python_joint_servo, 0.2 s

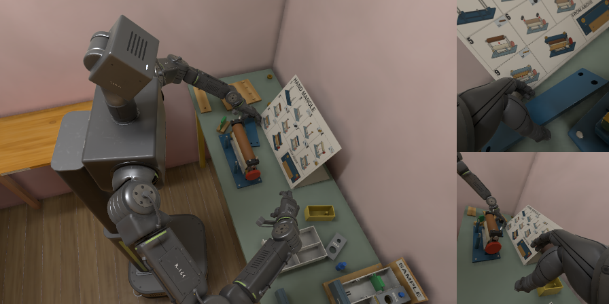R joints 52 57 -71 102 111 -36 -33, 483 -119 1093, -10 42 -90, 56 77 29, 67, tips 13 0 105, 20 79 106, 5 79 106, -8 34 55, -18 33 50. L joints 16 55 -45 67 84 -19 -7, 483 414 867, 1 -22 -98, -100 -4 -1, 68, tips 12 1 104, 20 -80 106, 5 -79 105, -8 -34 55, -18 -33 50. Torso joints 927. Base. Camera 242 -515 2050, 8 54 -83, 99 -10 3
right.servo_j([0.911, 0.986, -1.238, 1.775, 1.939, -0.626, -0.568])
right.gripper.move(0.067)
right.move_thumb(0.013, 0.000, 0.105)
right.move_index(0.020, 0.079, 0.106)
right.move_middle(0.005, 0.079, 0.106)
right.move_ring(-0.008, 0.034, 0.055)
right.move_little(-0.018, 0.033, 0.050)
left.servo_j([0.282, 0.960, -0.788, 1.168, 1.469, -0.331, -0.122])
left.gripper.move(0.068)
left.move_thumb(0.012, 0.001, 0.104)
left.move_index(0.020, -0.080, 0.106)
left.move_middle(0.005, -0.079, 0.105)
left.move_ring(-0.008, -0.034, 0.055)
left.move_little(-0.018, -0.033, 0.050)
torso.move(0.927)
base.move(0.000, 0.000, 0.000)

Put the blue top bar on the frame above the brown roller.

right.move_little(-0.018, 0.033, 0.049)
left.servo_j([0.283, 0.951, -0.788, 1.155, 1.478, -0.329, -0.139])
left.gripper.move(0.069)
left.move_thumb(0.012, 0.002, 0.105)
left.move_index(0.020, -0.080, 0.105)
left.move_ring(-0.008, -0.033, 0.056)
left.move_little(-0.017, -0.033, 0.050)
